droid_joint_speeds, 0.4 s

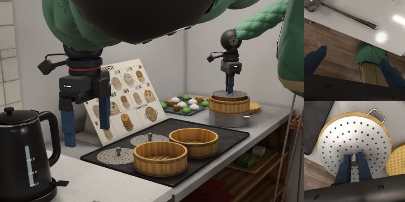R joints 39 93 -72 118 75 -60 -7, 478 -604 148, 0 0 -100, 59 -80 0, 15. L joints 40 83 -57 136 74 -82 52, 481 406 265, 0 0 -100, 0 -100 0, 110. Torso joints 945. Base. Camera 3 1055 529, 44 -86 -25, -89 -45 -1

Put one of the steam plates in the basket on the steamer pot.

[0.00, 0.01, -0.01, 0.00, 0.00, 0.01, 0.00, 1.00, 0.00, 0.00, 0.00, 0.01, 0.00, 0.00, 0.00, 0.00, 0.000, 0.000, 0.000, -0.002]
